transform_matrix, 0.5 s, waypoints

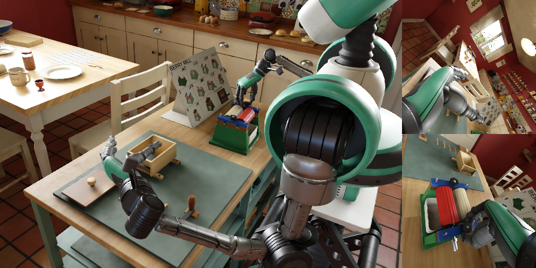R 423 -434 148, -1 -1 -100, 61 80 -1, 22, tips 14 24 124, 24 62 126, 6 61 125, -10 40 66, -21 39 59. L 410 279 322, 31 -95 8, -95 -30 12, 96, tips 15 12 123, 21 -106 124, 4 -106 125, -13 -107 122, -28 -104 102. Base. Camera -33 735 738, 42 -74 -52, -85 -52 5
right matrix: -0.796 0.605 -0.007 0.423 0.605 0.796 -0.005 -0.434 0.002 -0.009 -1.000 0.148; gripper: 0.022; thumb: 0.014 0.024 0.124; index: 0.024 0.062 0.126; middle: 0.006 0.061 0.125; ring: -0.010 0.040 0.066; little: -0.021 0.039 0.059
left matrix: 0.087 -0.946 0.312 0.410 0.108 -0.302 -0.947 0.279 0.990 0.116 0.076 0.322; gripper: 0.096; thumb: 0.015 0.012 0.123; index: 0.021 -0.106 0.124; middle: 0.004 -0.106 0.125; ring: -0.013 -0.107 0.122; little: -0.028 -0.104 0.102
base: 0.000 0.000 0.000

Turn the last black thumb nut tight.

right matrix: 0.091 0.996 -0.008 0.423 0.996 -0.091 -0.008 -0.434 -0.009 -0.007 -1.000 0.148; gripper: 0.005; thumb: 0.018 0.054 0.114; index: 0.021 0.046 0.120; middle: 0.006 0.047 0.119; ring: -0.010 0.040 0.060; little: -0.020 0.039 0.055
left matrix: 0.087 -0.946 0.312 0.410 0.108 -0.303 -0.947 0.279 0.990 0.116 0.076 0.322
